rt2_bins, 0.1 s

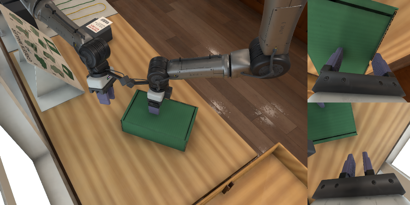R 199 -117 160, 17 27 -95, 94 24 23, 23. L 63 10 91, -3 -1 -100, -96 -27 3, 78. Base. Camera 551 313 858, -50 -33 -80, -57 82 2

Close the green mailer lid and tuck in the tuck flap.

0 118 121 133 128 105 124 186 128 128 128 128 128 128 45 128 128 128
